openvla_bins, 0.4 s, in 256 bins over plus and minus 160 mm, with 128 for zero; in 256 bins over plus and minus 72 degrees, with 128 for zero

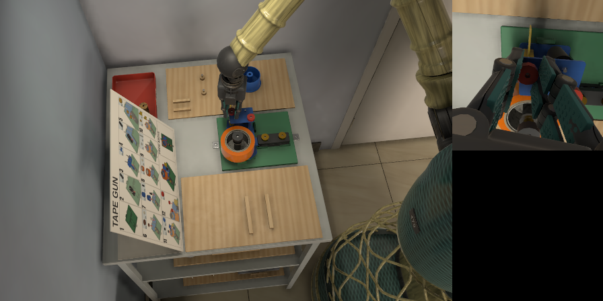R 18 -131 1394, 0 47 88, 99 11 -6, 21. Base. Camera 1286, -1 -46 -89

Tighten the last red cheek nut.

128 128 128 128 167 202 28 128 128 128
